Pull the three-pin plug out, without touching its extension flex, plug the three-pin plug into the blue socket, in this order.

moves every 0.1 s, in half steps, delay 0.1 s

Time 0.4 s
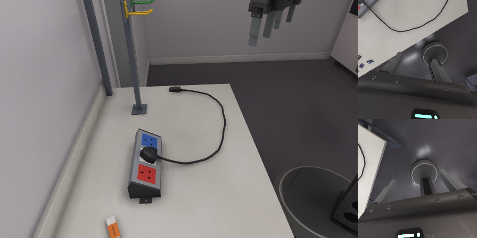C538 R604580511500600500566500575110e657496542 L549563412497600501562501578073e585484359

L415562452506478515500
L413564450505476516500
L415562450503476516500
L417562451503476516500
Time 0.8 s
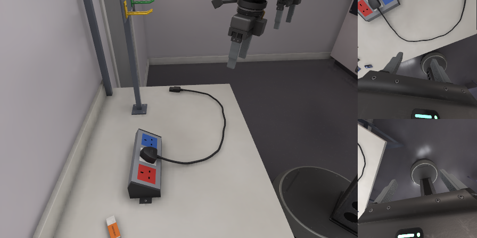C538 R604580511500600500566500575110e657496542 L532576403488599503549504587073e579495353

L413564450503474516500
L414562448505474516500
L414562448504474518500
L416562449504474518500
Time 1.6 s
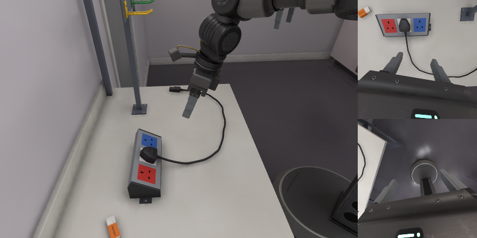C538 R604580511500600500566500575110e657496542 L498601382465594501515504599073e569518346

L422560449506476521500
L431550454504478518500
L446538465505482516500
L460526474504486514500
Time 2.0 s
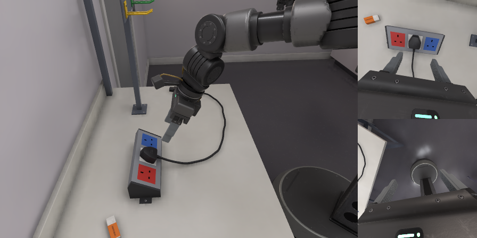C538 R604580511500600500566500575110e657496542 L484612373455589498499502600073e566528346

L473516485503492509500
L484510490500496506500
L492504497
L498502499499498502500
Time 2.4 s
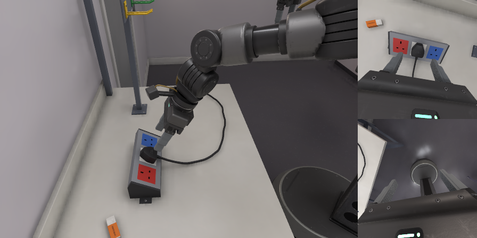C538 R604580511500600500566500575110e657496542 L480615370451587497495501600073e565531346

hold
hold
L491514503
L480532504501500503487
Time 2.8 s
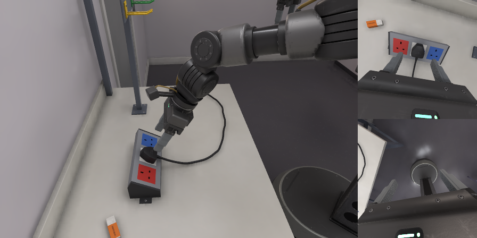C538 R604580511500600500566500575110e657496542 L480616370450587497494500600073e565531346

L469550504501498503500
L465556503
L468554502
L473546499
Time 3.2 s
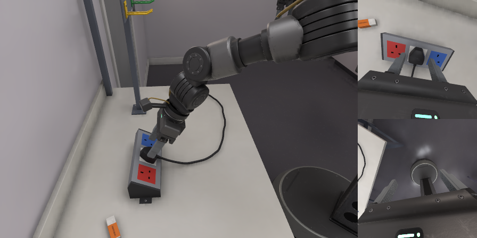C538 R604580511500600500566500575110e657496542 L473626371450586496493500600060e558534354

L481532500
L487522500
hold
hold
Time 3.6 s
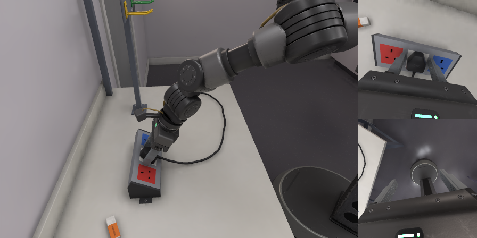C538 R604580511500600500566500575110e657496542 L470632371450586497493500600060e555536359

L500500500
L501500498500500500460
L500500500500500500460
L502500501500500500460
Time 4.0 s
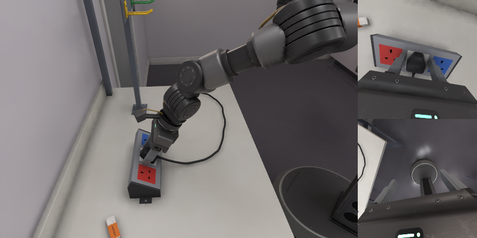C538 R604580511500600500566500575110e657496542 L470632371449586497493500600056e555537359

L502500501500500500460
L502498501500500500490
L502498501500500500490
L504494501500500500490
L510484501
L512480502
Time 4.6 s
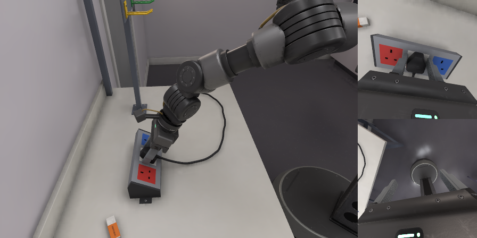C538 R603580511500600500566500575110e657496542 L470632371449586497493500600048e556536358

L512478502
R512496502
hold
L511478504
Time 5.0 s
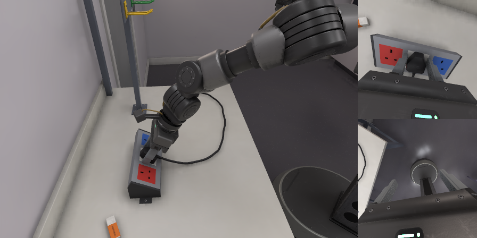C538 R603580511501600500566499575110e657496542 L470632371450586497493500600048e556536357

hold
hold
hold
L511478504496498501500
L513476504494496500500
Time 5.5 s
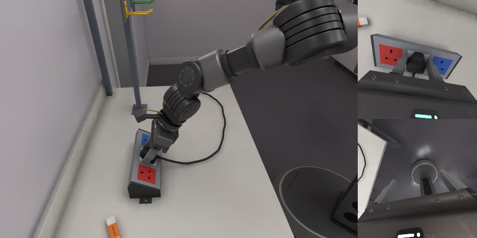C538 R603580510501600500566499575110e657496542 L470632371449586496493500600048e556536358

L513476504500500500500
L511476504508504501500
L514476503504502501500
L513476504494496500500
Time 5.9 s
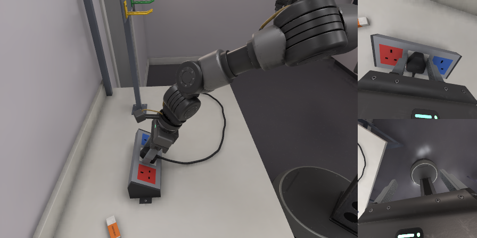C538 R603580510501600500566499575110e657496542 L470632371449586498494499600048e557536357

L513476504498498499500
L513476504506504500500
L513476504502502501500
L513476504494496500500
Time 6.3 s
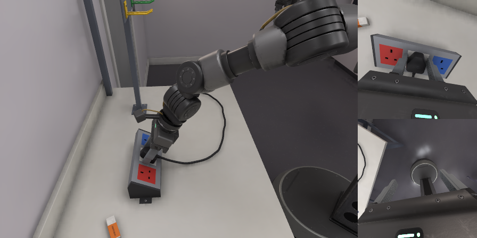C538 R602580510501600500566499575110e657496542 L470631371449586498494499600048e557536356

L513476504497498501500
L513476504506504500500
L513476504502502501500
L513476504494496500500
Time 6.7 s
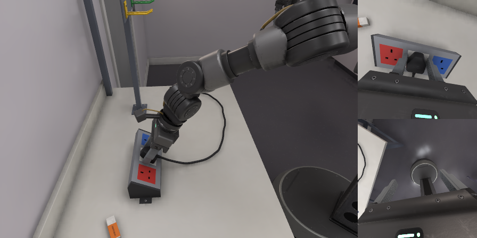C538 R602580510501600500566499575110e657496542 L470631371449586498494499600048e557536356

L513476504498498499500
L513476504506504500500
L513476504502502501500
L513476504494496500500
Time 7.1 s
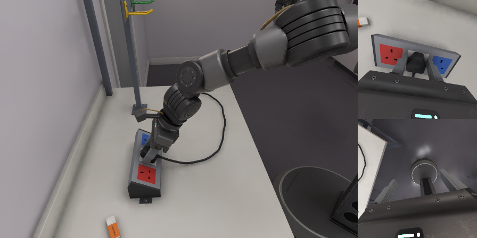C538 R602580511501600500566499575110e657496542 L470631371449586498494499600048e557536356

L513476504498498499500
L513476504506504500500
L513476504502502501500
L513476504494496500500
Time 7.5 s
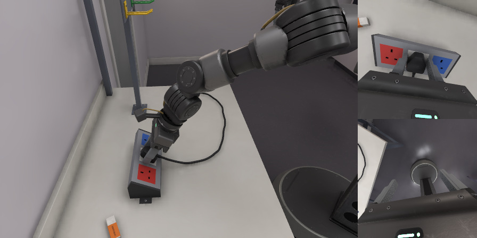C538 R602580511501600500566499575110e657496542 L470631371449586498494498600048e557536356

L513476504498498499500
L513476504506504500500
L513476504502502501500
L513476504494496500500
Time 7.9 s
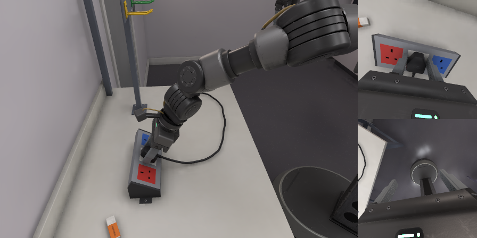C538 R602580510501600500566499575110e657496542 L471631371449586498494498600048e557536355

L513476504498498499500
L513476504506504500500
L513478504502502501500
L513478504494496500500
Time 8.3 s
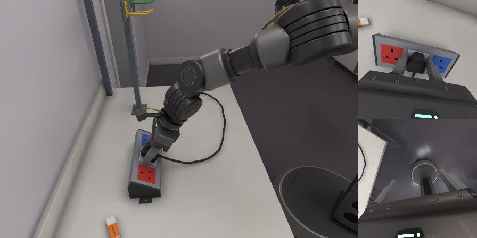C538 R603580510501600500566500575110e657496542 L471630371449586498494498600048e558536355

L511480504498498499500
L511482504506504500500
L509484503502502501500
L508486503492496499500
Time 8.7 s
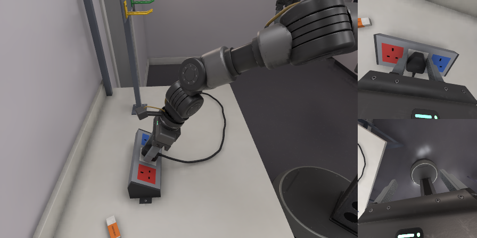C538 R603580511500600500566500575110e657496542 L472629371449586498494498600048e558536354

L506490502494496498500
L503494503503500499500
hold
hold
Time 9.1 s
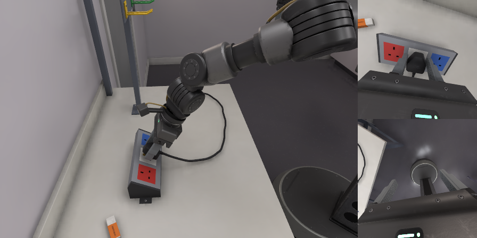C538 R604580511500600500566500575110e657496542 L472628371449586496493500600048e558535355

L502500501
hold
L501498503
hold
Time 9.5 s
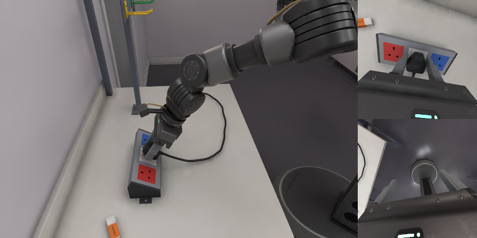C538 R604580511500600500566500575110e657496542 L472628371449586496493500600048e558535355

hold
L504494501e502490501
L506488502e503490497
L509482503
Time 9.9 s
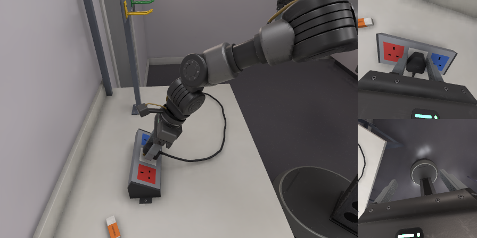C538 R604580511500600500566500575110e657496542 L473627371449586497493499600048e558534355

L512482502
L513480500
L510482501
L506488508
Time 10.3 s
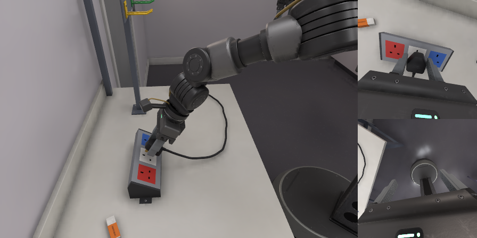C538 R604580511500600500566500575110e657496542 L475623371449586497493499600048e560533352

L501496522
L497500541
L494502555
L493504559
